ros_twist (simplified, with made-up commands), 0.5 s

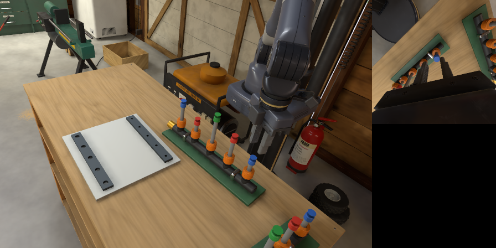R 443 272 165, -1 0 -100, 35 94 -1, 32. Base. Camera 920 519 577, -53 -59 -60, -79 61 10

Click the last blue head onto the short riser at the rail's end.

twist: {linear: {x: -0.074, y: -0.052, z: 0.191}, angular: {x: 0.00, y: -0.01, z: 0.00}}
gripper: {position: 0.061}
cmd_vel: {linear: {x: 0.000, y: 0.000}, angular: {z: 0.000}}
